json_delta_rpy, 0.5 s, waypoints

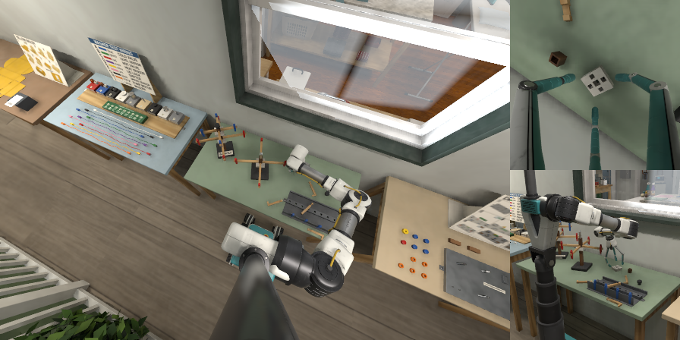R 612 -65 51, 22 -11 -97, -10 99 -13, 89, tips 0 -51 200, 44 26 200, -43 25 199. Base. Camera 38 17 1177, 35 15 -92, 39 -92 0

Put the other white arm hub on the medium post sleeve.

{"arm": {"position": {"x": 2.9, "y": -0.9, "z": -11.8}, "rotation": {"roll": 6.0, "pitch": 12.3, "yaw": 4.9}, "grip": 0.50, "thumb": {"thumb_x": 0.0, "thumb_y": 0.2, "thumb_z": 0.0}, "index": {"index_x": -1.0, "index_y": -1.0, "index_z": 0.0}, "middle": {"middle_x": -0.7, "middle_y": 0.6, "middle_z": -0.7}}, "base": {"forward": 0.0, "left": -0.1, "turn_left": 0.0}}
